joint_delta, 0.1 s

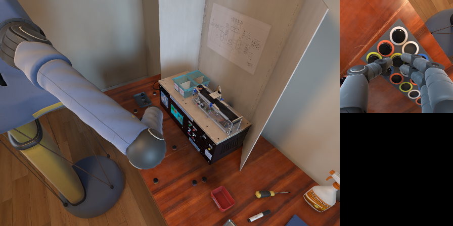R joints 49 71 -94 120 -55 -32 2, 413 -424 38, 1 0 -100, -60 80 0, 18, tips 0 -20 176, 15 20 178, -15 19 178. Torso joints 898. Base. Camera 91 -1060 1077, 43 56 -71, 80 -60 1

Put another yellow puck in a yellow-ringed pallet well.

R500500500500501500499485t500501500i500499500m500499500 B500500500
